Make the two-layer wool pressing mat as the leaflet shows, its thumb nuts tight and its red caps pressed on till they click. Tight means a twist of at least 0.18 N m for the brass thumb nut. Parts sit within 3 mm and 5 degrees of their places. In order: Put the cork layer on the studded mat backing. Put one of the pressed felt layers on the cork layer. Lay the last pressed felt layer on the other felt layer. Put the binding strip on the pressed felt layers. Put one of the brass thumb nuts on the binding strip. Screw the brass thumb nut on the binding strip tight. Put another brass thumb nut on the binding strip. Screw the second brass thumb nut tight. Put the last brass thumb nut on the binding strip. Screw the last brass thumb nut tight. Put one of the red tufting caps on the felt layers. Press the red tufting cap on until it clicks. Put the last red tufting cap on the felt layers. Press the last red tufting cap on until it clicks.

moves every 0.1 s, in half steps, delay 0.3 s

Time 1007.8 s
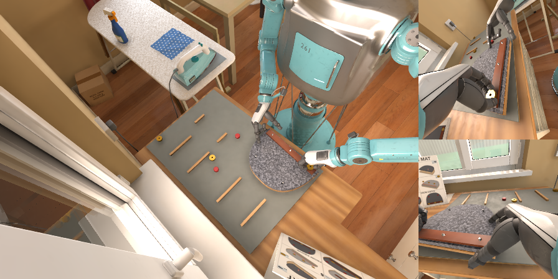C561 R536746386538569438414502449068t515488623i516598625m506544575e545724501 L572743347500600500597500475018t515469623i523437624m506435625e659665331

Ri496494501 Lt502469486i498515495m500515493
Li498514495
hold
Ri496495500
hold
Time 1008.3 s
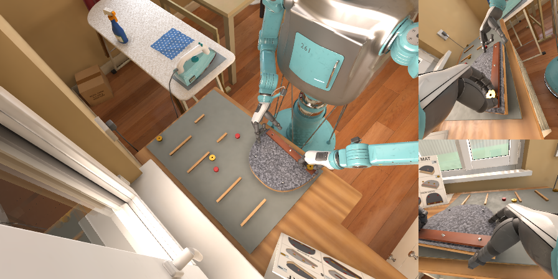C561 R536746386538569438414502449067t515488623i516597626m506544575e545724501 L572743347500600500594500466018t515469624i524437624m507436625e658664330

Ri496496500
hold
hold
hold
Ri496495501
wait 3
Ri496496500
Ri496497500
Ri496498499
Ri496499499
hold
hold
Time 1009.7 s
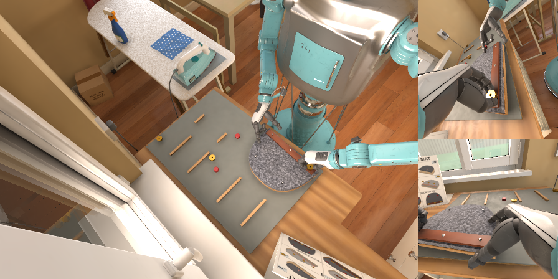C561 R536746386538569438414502449067t515488623i515597626m506544575e545724501 L572743347500600500594500466018t515469623i523437624m507436625e658664330

Ri496497500
hold
Ri496496501
Ri496495501
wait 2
Lt502472489i498513496m499514495
Lt502469487i498514495m499515494
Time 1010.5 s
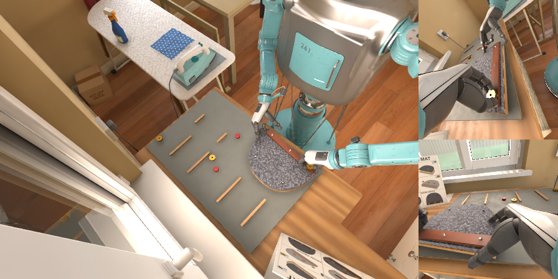C561 R536746386538569438414502449068t515488623i515598626m506544575e545724501 L572743347500600500594500466018t515469624i524437625m507435625e658664330

Lt502471488i498513495m499514494
Lt501477491i498510496m499512495
Lt502474490i498512496m499513495
hold
Ri496496500 Lt501479493i499510497m499511496
L500500500500504500500
Ri496497500 L500500500500514500500
L499500498500524500500
L499500498500526500500
Ri496496500 L498500501500522500500
L498500501500512500500
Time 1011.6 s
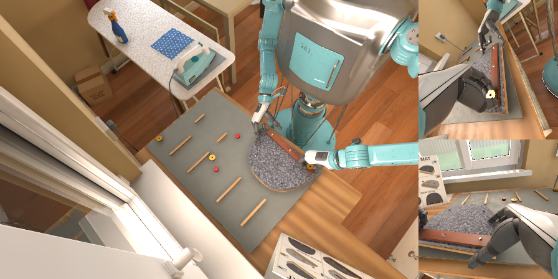C561 R536746386538569438414502449068t515488623i516598626m506544575e545724501 L572743347500600500592500460018t515469624i524437624m505435625e657664330

Lt502477491i498510496m500511495
Lt502473489i498512495m500513494
Ri496495501 Lt502470487i497514495m500514494
Lt503469486m500515493
hold
hold
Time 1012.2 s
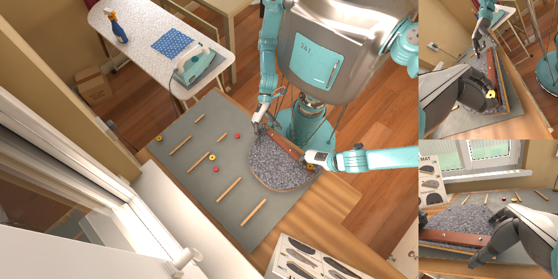C561 R536746386538569438414502449068t515488623i516598625m506544575e545724501 L572743347500600500586500449018t515469624i524437624m505436625e655665330

hold
Ri497496500 Lt502472488m500514494
Ri496497500 Lt500479492i499511496m500510496
Li499510497
Ri496497500
Ri496497500 Lt501476491i498511496m500511495
Lt501473489i498513495m500513494
Ri496497500 Lt502470487i498515494m500515493
L499500498500508500500
L500500500500518500500
L500500500500524500500t501473489i497513496m500513495
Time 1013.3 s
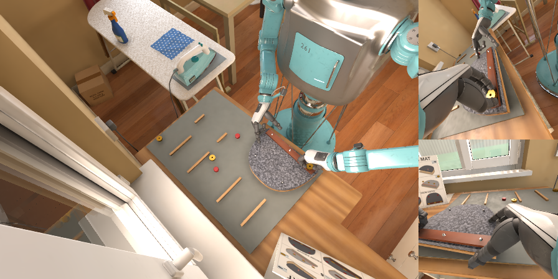C561 R536746386538569438414502449068t515488623i515598626m506544575e545724501 L572743347500600500586500449018t515469623i524437624m506436625e655665330

L500500500500526500500t500479493i497509497m500510496
L500500500500520500500
hold
L499500498501504497500t501477491i499511496m500511495
Lt502474490i499513496m500513495
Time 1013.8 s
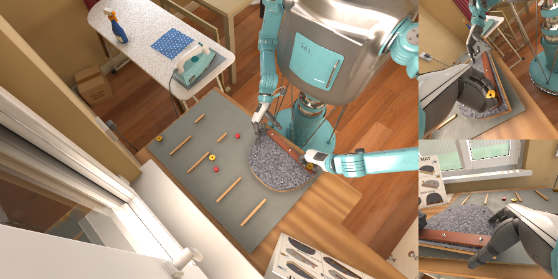C561 R536746386538569438414502449068t515488623i516598626m506544575e545724501 L572743347499600500576500435018t515469624i523437624m506435625e653666329

L499500498500500500500t502471488i498514495m499515494
L500500500t502469486i497515494
hold
Lt502477491i499512496m501512495
Lt501480493i499510497m501511496
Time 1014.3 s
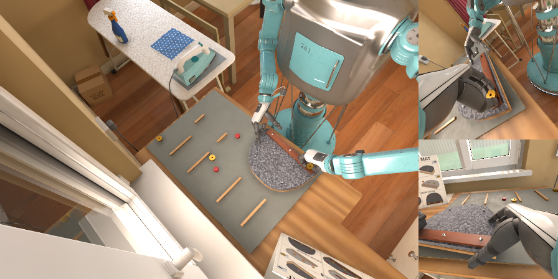C561 R536746386538569438414502449068t515488623i516598626m506544575e545724501 L572743347500600500574500433018t515469624i523437624m506436625e652666329

Lt501479492
Lt502476491i498512496m500512495
Lt502472489i498514495m499514494
Lt503469487i498515494m499516493
Ri496496500 Li497515494
Lt503470487
Lt502475491i498512496m500513495
Lt501480493i498510497m500510496
hold
Ri496495501 L499500498500504500500
L499500498500514500500
L500500500500522500500
L500500500500526500500t501479492i499511496
L500500500500524500500t501476491i499512496m500512495e480498494
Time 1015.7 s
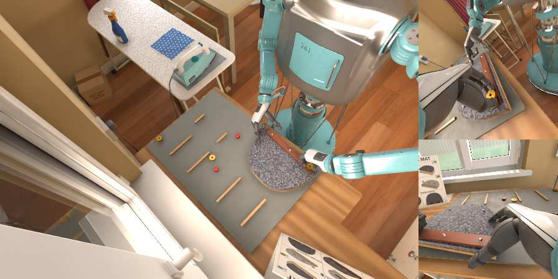C561 R536746386538569438414502449068t515488623i515598626m506544575e545724501 L572743347500600500574500432018t515469624i523437625m506435625e652666329

Ri496497500 Lt502472489i498514495m500514494
Lt502469487i498515494m500515493
Ri496498499
hold
Ri496498500
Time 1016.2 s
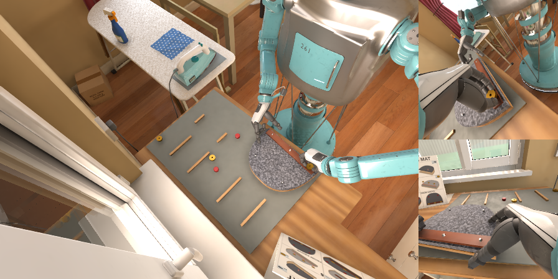C561 R536746386538569438414502449067t515488623i516597626m506544575e545724501 L572743347500600500560500420018t515469624i523437624m506436625e649666328

hold
Ri496497500
hold
hold
hold
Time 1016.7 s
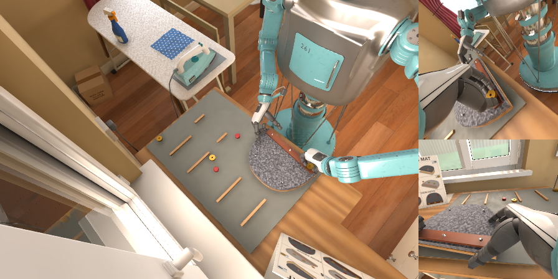C561 R536746386538569438414502449068t515488623i516598626m506544575e545724501 L572743347500600500560500420018t515469624i524437624m506436625e649666328

Ri496496500
hold
Ri496495501
hold
Ri497494501
L499500498500508500500
L499500498500518500500
Ri496495500 L499500498499524498500
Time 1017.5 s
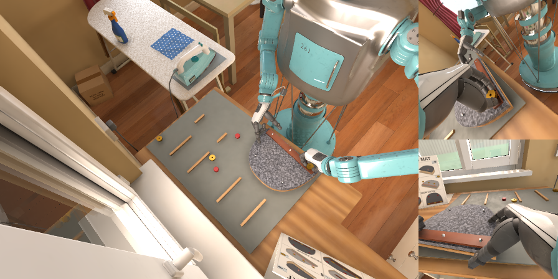C561 R536746386538569438414502449067t515488623i516597626m506544575e545724501 L572743347500600500560500420018t515469624i524437624m506436625e649666328

L498500501499526498500
L500500500500520500500
hold
hold
hold
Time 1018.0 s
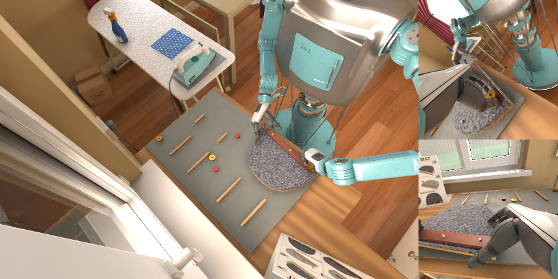C561 R536746386538569438414502449067t515488623i516597626m506544575e545724501 L572743347500600500546500411018t515469624i524437624m506436625e645667327

hold
Ri496494501
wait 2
L499500498502502499500
hold
Ri496495500
Ri496496500
L498500501
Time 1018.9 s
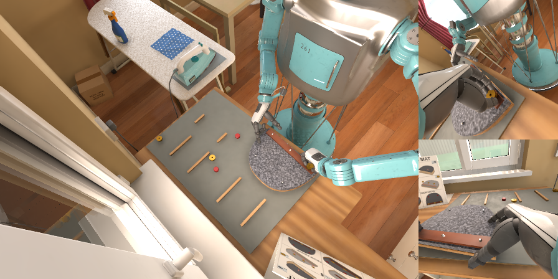C561 R536746386538569438414502449067t515488623i516596626m506544575e545724501 L572743347500600500544500410018t515469624i524437624m506436625e644667327

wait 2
L500500500500506500500
Ri496497500 L500500500500518500500
L500500500500526500500
L498500501500526500500
L498500501500520500500
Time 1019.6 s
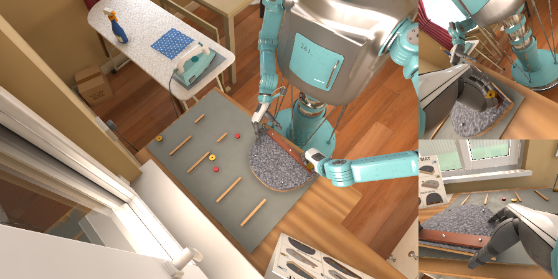C561 R536746386538569438414502449067t515488623i516596626m506544575e545724501 L572743347500600500541500409018t515469624i524437624m506436625e644668327

Ri495497500
L500500500
hold
hold
Ri496497500
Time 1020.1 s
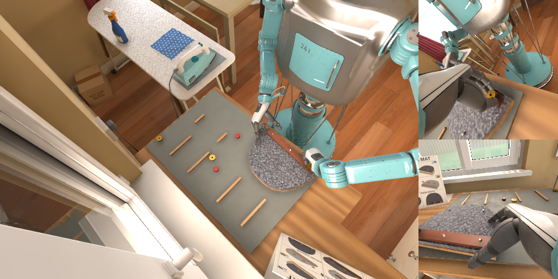C561 R536746386538569438414502449067t515488623i515597626m506544575e545724501 L572743347500600500526500403018t515469624i524437624m506436625e640669327

hold
Ri496498500 Lt503469486i497515494m500514494
hold
hold
Ri496498499
Ri496499499
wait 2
Ri496498500
Ri496497500
Ri496496501
hold
Ri496495500 L499500498500508500500
L499500498500518500500
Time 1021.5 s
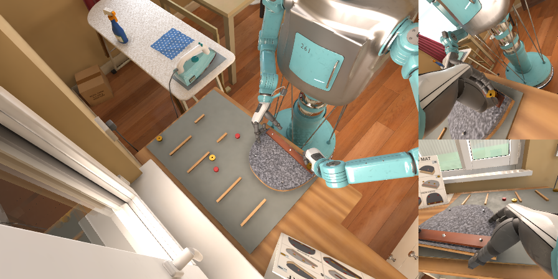C561 R536746386538569438414502449068t515488623i515598625m506544575e545724501 L572743347500600500526500403018t516469624i523437624m506436625e640669327

Ri497496500 L500500500500524500500t501470487i497517494
L500500500500526500500
L500500500500520500500
L497500499500510500500
Ri496495501
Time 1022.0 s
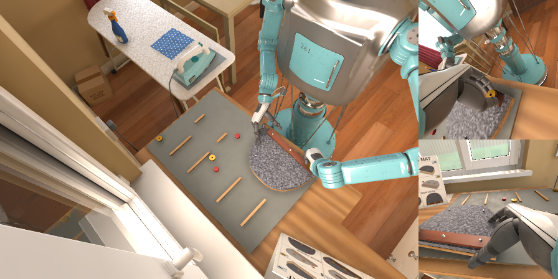C561 R536746386538569438414502449067t515488623i515597626m506544575e545724501 L572743347500600500514500401018t517469624i523436624m506436625e637669327

Lt499470486i499515494
hold
hold
Ri496496500
Ri496497500
Ri496498500
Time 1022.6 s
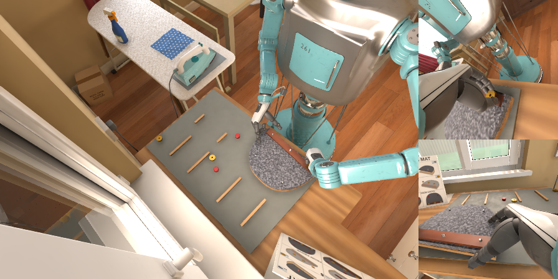C561 R536746386538569438414502449067t515488623i516597626m506544575e545724501 L572743347500600500507500400017t517469623i524439624m506435625e635669327

Ri496498499
Ri496498499
Ri496498499
Ri496498500
Ri496497500
Ri496496501
Ri496495501
Ri496494501 Lt498470487
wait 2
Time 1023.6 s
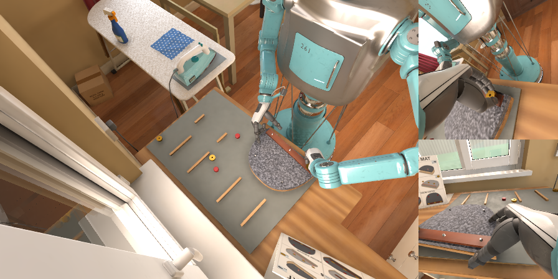C561 R536746386538569438414502449068t515488623i516598625m506544575e545724501 L572743347500600500507500400017t516468623i524439624m506435625e635669327

hold
Ri496495500
hold
hold
hold
hold
Ri496494501
hold
Ri496493501
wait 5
Ri497494500 Li498512496
hold
hold
Ri496494501
hold
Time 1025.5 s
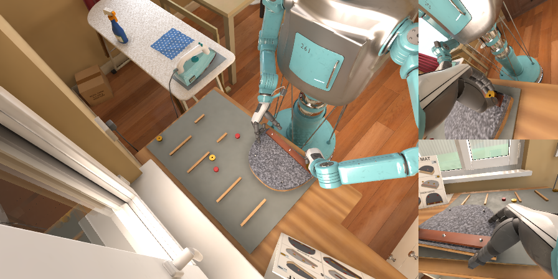C561 R536746386538569438414502449067t515488623i515597626m506544575e545724501 L572743347500600500507500400017t515468623i524439624m506435625e635669327

Ri497493501
hold
hold
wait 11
Ri496494501
hold
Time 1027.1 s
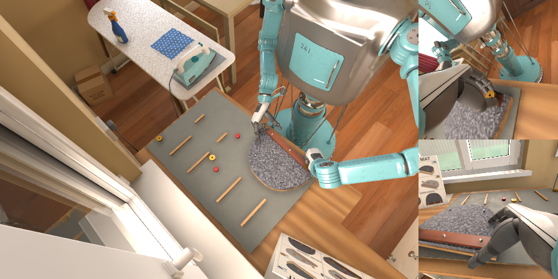C561 R536746386538569438414502449067t515488623i516596626m506544575e545724501 L572743347500600500507500400016t515468623i524439624m506435625e635669327

Lt499474490i498510496m500514495
Lt499489497i499504499m500506498
Ri497496500 Lt500501500i500499500m499500500
Ri496497500 Lm500499500
Lt500501500i500498500m500498500
Ri496498500 Lt500501500i500498500m500498500
Ri496498499 Lt500504499i500495500m500496499
Ri496499499 Lt500507500i500493501m500495500
Ri496499499 Lm500497500
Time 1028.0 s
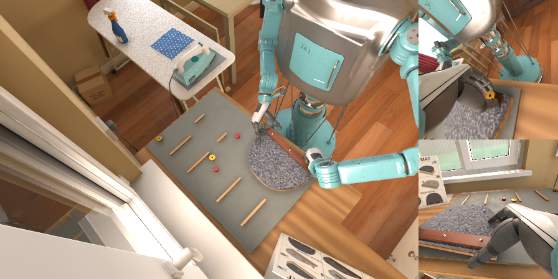C561 R536746386538569438414502449067t515488623i515596626m506544575e545724501 L572743347500600500507500400022t515472624i524437624m506433626e635669327

Lt500503501
hold
L500500500499492498500i500499500
Ri496497500 L500500500499480498500
L500502500500452500500e539488500
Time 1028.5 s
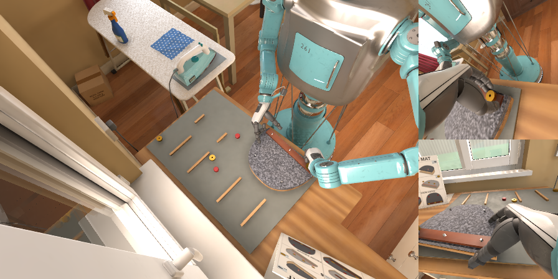C561 R536746386538569438414502449067t515488623i516597625m506544575e545724501 L572743347500600500507500400034t515478624i524430625m506428625e635669327

Ri496496501 L500502500500422500500
Ri496495501 L499500498500406500500
L499500498501402502500
L499500498499410503500
L500500500498420501500
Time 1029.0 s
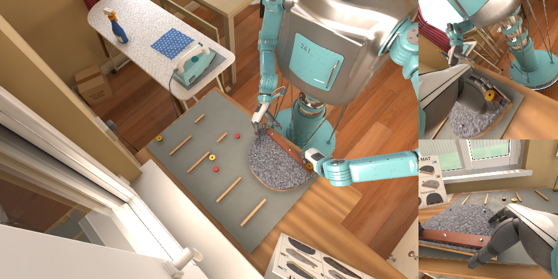C561 R536746386538569438414502449067t515488623i515597626m506544575e545724501 L572743347501600500547499412035t515478624i524429625m506428625e643668327

L499500503501430502500
Ri497497500 L498500501501442502500
Ri496497500 L498500501501458502500
L497498499501476502500
Ri496498500
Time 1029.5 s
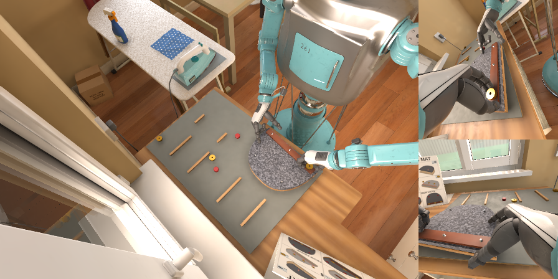C561 R536746386538569438414502449067t515488623i516596626m506544575e545724501 L572743347501600500594499466035t515478624i524429625m506428625e657664330

hold
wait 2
Ri496498499
hold
Ri496499500
Ri496498500
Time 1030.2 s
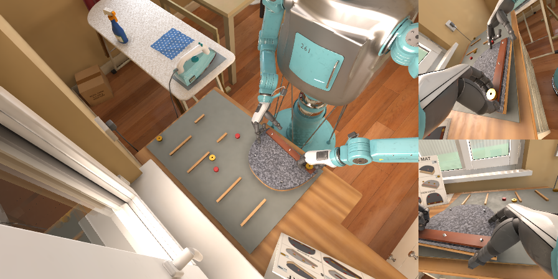C561 R536746386538569438414502449067t515488623i516597626m506544575e545724501 L572743347500600500598500480035t515478624i524429625m506428625e660665331

Ri496497500
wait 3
Ri496496500
hold
Ri496495501
Ri496495501
Ri496494501
hold
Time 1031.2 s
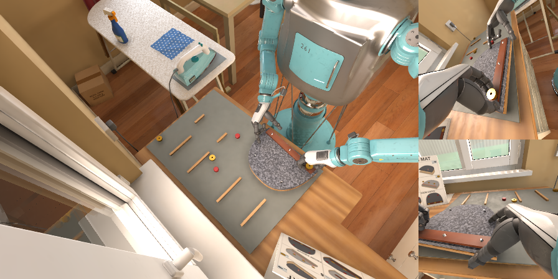C561 R536746386538569438414502449068t515488623i516598625m506544575e545724501 L572743347500600500598500480035t515478624i524429625m506428625e660665331

Ri496495500
hold
Ri496496500
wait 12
Ri496496500
hold
hold
hold
Ri496496500
hold
Ri496495501
hold
hold
Ri496496500
